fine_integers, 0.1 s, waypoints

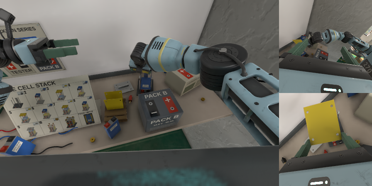R 668 -31 185, 52 -4 -85, -23 -97 -10, 98. L 456 192 455, 32 -94 -7, -92 -33 23, 110. Base. Camera 97 -3 634, 66 -2 -75, -4 -100 0
66829,-3140,18487,-29712,3859,-8371,9779,45550,19180,45499,15732,-8728,12450,11000,0,0,0

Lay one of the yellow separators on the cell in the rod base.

67672,-3734,17645,-30299,2438,-8199,9388,45485,19124,45558,15711,-8799,12408,11000,-2,-2,-1
